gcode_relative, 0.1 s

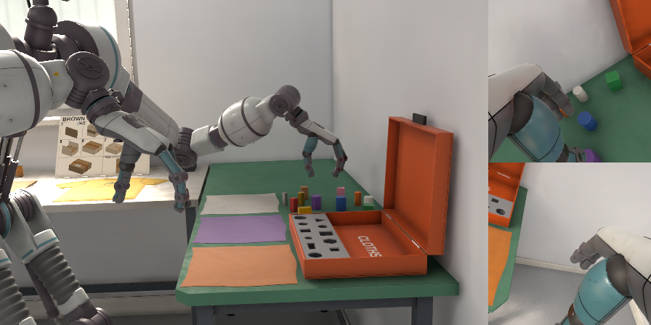R 565 -224 224, 0 0 -100, 100 1 0, 119, tips 21 -14 152, 30 130 154, 6 130 155. L 678 548 127, -1 -1 -100, -91 -42 1, 55, tips 22 -21 153, 30 -95 155, 6 -96 154. Camera 1138 -1027 461, -42 89 -18, 91 42 -4

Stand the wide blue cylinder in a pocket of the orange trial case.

T1 G91 G1 X-6.7 Y-19.9 Z-1.1
T2 G91 G1 X14.4 Y4.2 Z-9.7 A0.0 B0.0 C0.0 S55.3
